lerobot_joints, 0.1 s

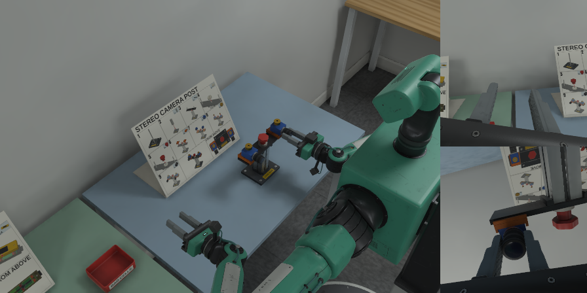R joints 16 50 -63 125 -57 -66 98, 521 -209 172, 100 1 -1, -1 100 6, 29. L joints 34 87 -77 135 -51 -60 -75, 503 388 269, 100 1 0, 1 -96 -28, 44. Torso joints 718. Base. Camera -154 943 1444, 46 -53 -71, -75 -66 0
{"right_j1.pos": 15.6, "right_j2.pos": 49.6, "right_j3.pos": -63.2, "right_j4.pos": 125.3, "right_j5.pos": -56.7, "right_j6.pos": -65.7, "right_j7.pos": 98.2, "right_grip.pos": 27, "left_j1.pos": 34.2, "left_j2.pos": 86.7, "left_j3.pos": -76.8, "left_j4.pos": 134.9, "left_j5.pos": -51.1, "left_j6.pos": -60.5, "left_j7.pos": -75.3, "left_grip.pos": 40, "t1.pos": 718.5, "forward.pos": 0.0, "left.pos": 0.0, "turn_left.pos": 0.0}

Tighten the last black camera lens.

{"right_j1.pos": 11.9, "right_j2.pos": 48.4, "right_j3.pos": -58.5, "right_j4.pos": 125.6, "right_j5.pos": -57.3, "right_j6.pos": -63.1, "right_j7.pos": 122.8, "right_grip.pos": 16, "left_j1.pos": 34.1, "left_j2.pos": 86.8, "left_j3.pos": -76.8, "left_j4.pos": 135.0, "left_j5.pos": -51.2, "left_j6.pos": -60.5, "left_j7.pos": -75.3, "left_grip.pos": 40, "t1.pos": 718.4, "forward.pos": 0.0, "left.pos": -0.1, "turn_left.pos": 0.0}
